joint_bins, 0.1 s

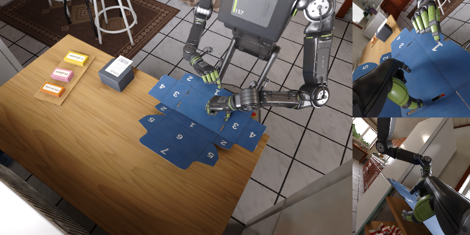R joints -30 15 -11 117 98 -46 -94, 271 -21 14, 35 68 -64, 30 57 77, 30, tips 15 15 125, 15 78 126, 6 43 74, -10 40 66, -21 40 59. L joints 33 29 -44 103 67 -77 -45, 410 56 21, 7 0 -100, 2 100 1, 54, tips 15 0 124, 15 -94 125, 6 -44 75, -10 -41 66, -22 -39 60. Torso joints 403. Base. Camera 981 212 918, -44 -28 -85, -54 84 0

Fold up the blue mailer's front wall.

128 128 128 128 128 128 128 80 128 128 128 128 128 128 128 128 128 128 128 128 128 128 128 127 128 128 127 128 129 127 145 128 128 128 128 128 128 128 128 128 128 128 128 128 128 128 128 128 128 128
